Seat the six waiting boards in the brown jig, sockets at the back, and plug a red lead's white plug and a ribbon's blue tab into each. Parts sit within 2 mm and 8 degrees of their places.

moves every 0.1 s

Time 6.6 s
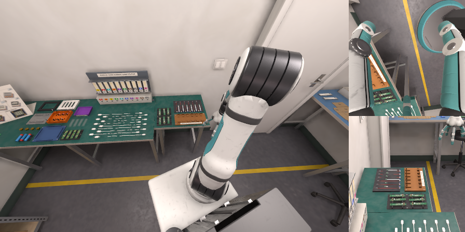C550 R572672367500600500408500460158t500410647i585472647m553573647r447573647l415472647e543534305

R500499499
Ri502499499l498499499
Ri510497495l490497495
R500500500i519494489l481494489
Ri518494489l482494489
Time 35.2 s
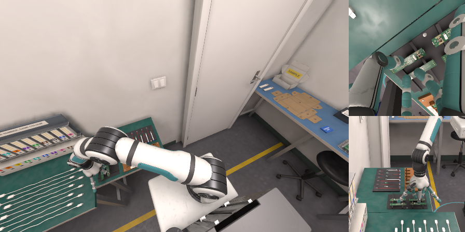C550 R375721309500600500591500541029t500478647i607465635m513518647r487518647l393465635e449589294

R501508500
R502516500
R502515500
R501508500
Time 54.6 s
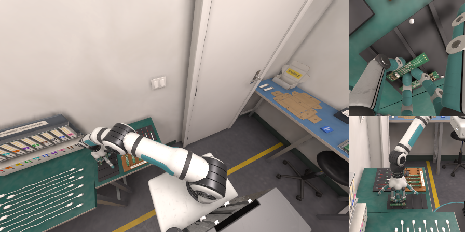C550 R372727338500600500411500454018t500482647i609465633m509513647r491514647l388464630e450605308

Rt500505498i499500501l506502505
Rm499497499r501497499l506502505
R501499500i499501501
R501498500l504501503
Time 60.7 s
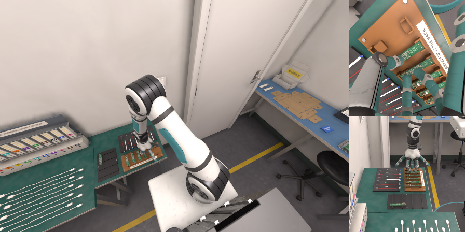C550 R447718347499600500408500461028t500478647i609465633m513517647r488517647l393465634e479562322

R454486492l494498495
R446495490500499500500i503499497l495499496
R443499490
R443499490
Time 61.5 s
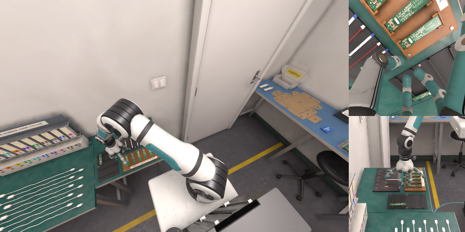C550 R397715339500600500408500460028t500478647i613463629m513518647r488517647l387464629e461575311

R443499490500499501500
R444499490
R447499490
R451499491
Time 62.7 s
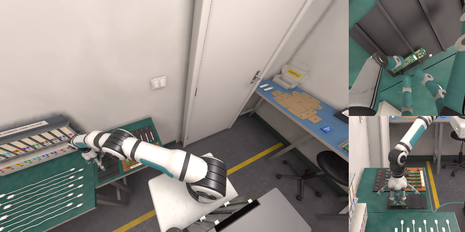C550 R362722333500600500409500458028t500478647i613463629m513518647r488517647l387464629e448610305

R502515499
R502513500
R502508500
R502503499
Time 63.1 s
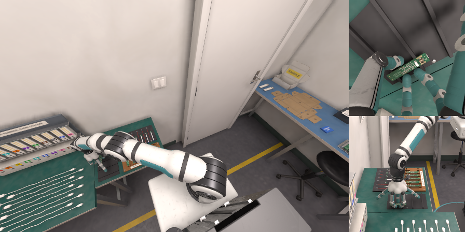C550 R362727333500600500409500458028t500478647i613463629m513518647r488517647l387464629e448615305

hold
hold
Rt500502500m499498500r502498500
Rt500506500m497495500r503495500
Rr504495500
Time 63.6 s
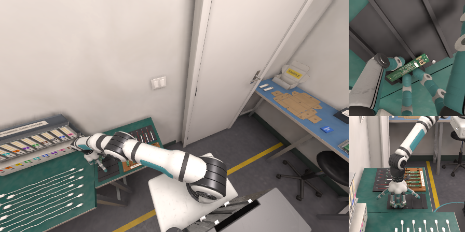C550 R362727333499600500409500458021t500481647i613463629m511515647r489515647l387464629e448615305

Rt500506500m497495500r504495500
Rt500502499m499498499r501498499
Rt500505497i498501502m498497497r502496497l501500501
Ri496501503l503501503
Rt500504498i495501504m499497499l504501504
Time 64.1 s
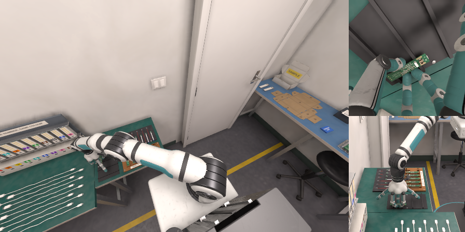C550 R362727333500600500409500458018t500483647i611464630m509514646r491513647l388464630e448615305

R501499500i496501504l504501504
hold
Ri495502504r501497499l502501502
R502498499
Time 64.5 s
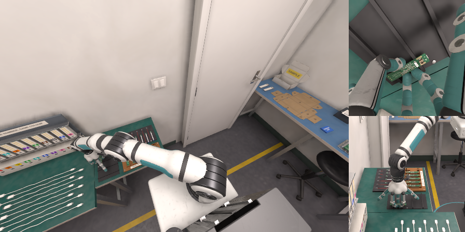C550 R362727333500600500409500458018t500482647i607465635m510514647r491513647l393465635e448615305

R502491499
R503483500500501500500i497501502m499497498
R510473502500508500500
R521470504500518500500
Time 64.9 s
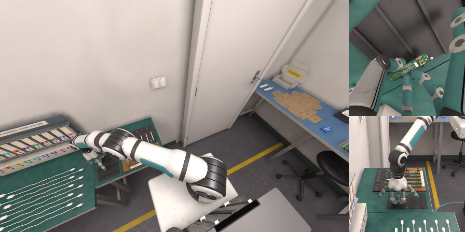C550 R364721334500600500407500463018t500482647i602467638m509514647r491514647l393466635e449607305

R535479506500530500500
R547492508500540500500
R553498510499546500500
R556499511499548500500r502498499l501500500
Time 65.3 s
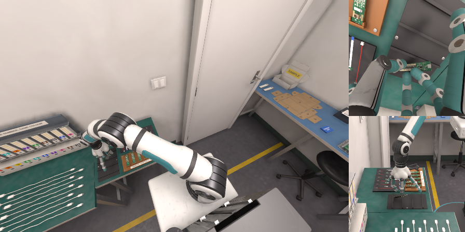C550 R382716337499600500402499519013t500486646i602467638m509512645r491511646l393466635e455586309

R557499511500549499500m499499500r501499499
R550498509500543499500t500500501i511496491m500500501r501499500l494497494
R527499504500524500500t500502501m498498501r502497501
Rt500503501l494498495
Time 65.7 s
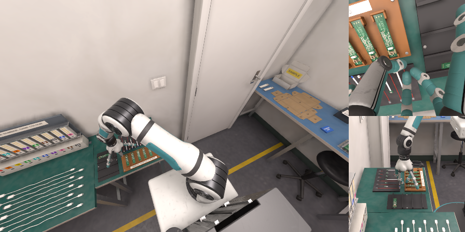C550 R401716341499600500428499569011t500486646i607465634m508511646r493510646l391464632e461575312

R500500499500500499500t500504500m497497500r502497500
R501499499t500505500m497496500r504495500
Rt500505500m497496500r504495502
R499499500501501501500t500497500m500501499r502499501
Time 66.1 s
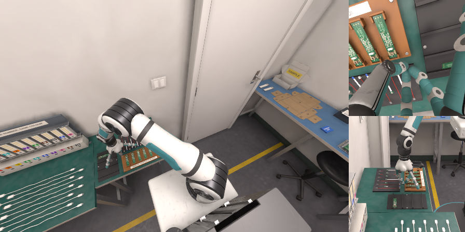C550 R401716341500600500429500571002t500492647i612463629m507508648r494506649l387463629e462576312

R484498501503506503500t500492500m502505499r497506498
R468497502505511505500t500491500m503507499r496508497
R461497503506514505500
R461498503507514505500r497505500
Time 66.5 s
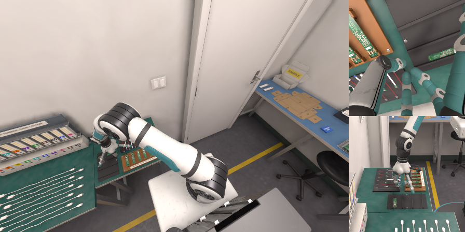C550 R389715342495600507441491580016t500483647i612463629m510513646r491512646l387463629e458580309

R461498502508513506500
R462499501509513506500
R469502498509509505500
R478506496508505504500
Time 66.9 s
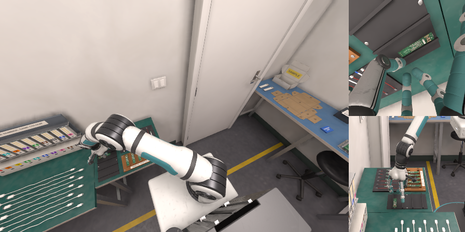C550 R372716343490597521457477587019t500483647i612463629m510514646r490514647l387463629e453589305

R482508494508503504500
R484509494508502504500
R491505496505501503500
hold
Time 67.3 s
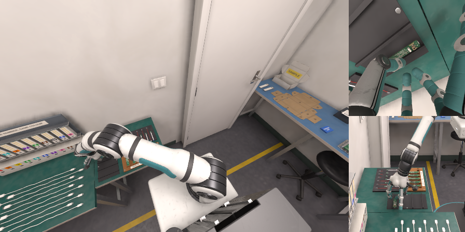C550 R365720342487594531461467586019t500483647i612463629m510514646r490514647l387463629e449595301

hold
hold
hold
hold
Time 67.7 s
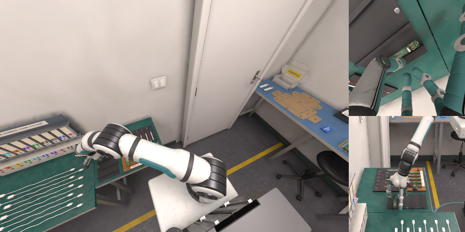C550 R365720342486594531462466586019t500483647i612463629m510514646r490514647l387463629e449595301

R500503500
R500507501
R500509501500501500500
R499508501
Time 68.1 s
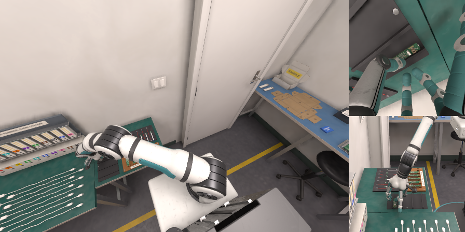C550 R365723342487594531462466586019t500483647i612463629m510514646r490514647l387463629e449598301

R500505500
R501503500
R501502500
R501502500
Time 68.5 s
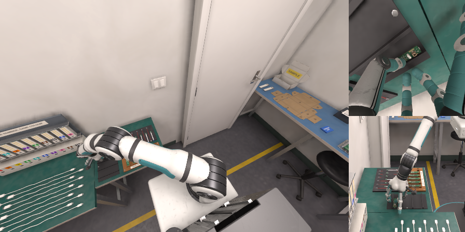C550 R364725342487594531462466586019t500483647i612463629m510514646r490514647l387463629e448600301

R501501499
R502501499
R503501497
R503500496t500498501
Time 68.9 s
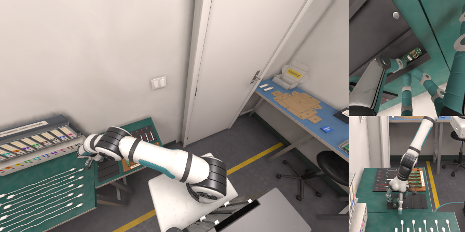C550 R364726342486594531462466586018t500485645i612463629m510514646r490514647l387463629e448600301

R504500495
R504500495t500496502
R504499494
R503499495t500496502
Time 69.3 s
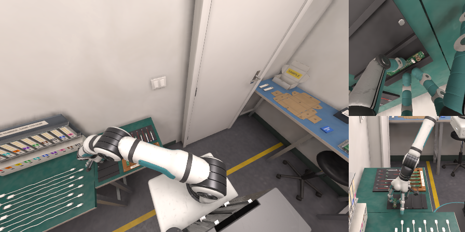C550 R365726339487594531462466586019t500482647i612463629m510514646r490514647l387463629e448599300

R502496497t500499500
R501493498t500502500m499499500r501498500
R499492498496500499500t500503499r501498499
R497493496492500496500t500505498i496502504m498497499r503496498l503501503
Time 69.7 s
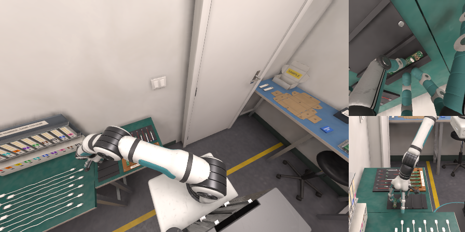C550 R365724338488595527462470587016t500484647i612463629m510514646r491513646l387463629e448598300

R494493495488500494500t500501500i501500500m501500500r501500500l500501500
R492494493485500494500m500499500l500500499
R492494492484500494500r499501501
R493494491485500494500l496498496
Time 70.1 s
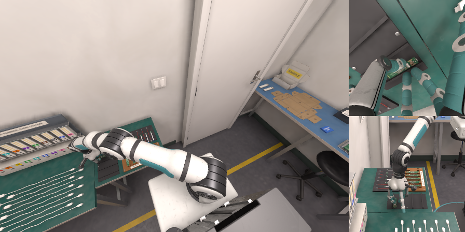C550 R361722335498600506460494591015t500484647i613463629m510513646r491512647l391465632e448606304

R496495494491500496500l496499496
R500498498497500499500
Rl499500499
hold
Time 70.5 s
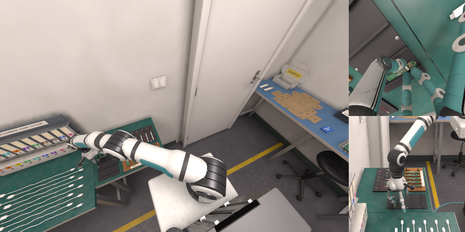C550 R361721334500600500460500592015t500484647i613463629m509512646r491512647l387464629e448612305

hold
R500502504
R499505507
R500506507
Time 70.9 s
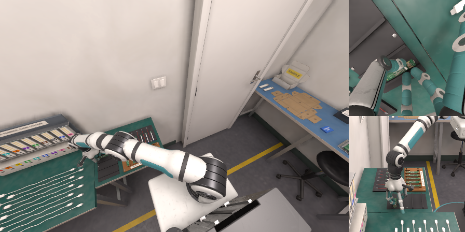C550 R360723336500600500460500592015t500484647i613463629m509512646r491512647l387464629e448615306

R501504505
R501503502
R501502500
R502502499
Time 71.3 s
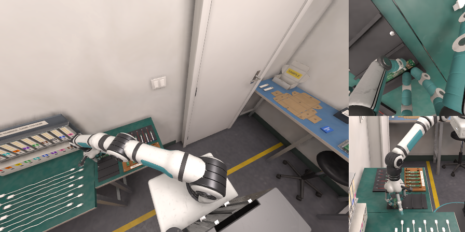C550 R360725337500600500460500592015t500484647i613463629m509512646r491512647l387464629e448619306

R502501498
R503500497
R503500496
R503501496
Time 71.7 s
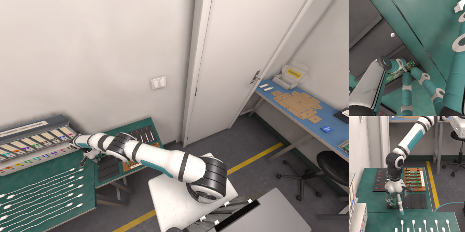C550 R360726336500600500460499592015t500484647i613463629m509512646r491512647l387464629e448619306

R504501496
R503500497
R503501496
R504501496m500500501
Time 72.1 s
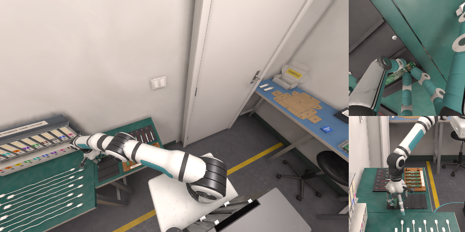C550 R360726335499600501460499592016t500484647i613463629m509512646r491513647l387464629e448617306

R504501496
R503501496
Rm499500500
hold
Rm498499499r500497499
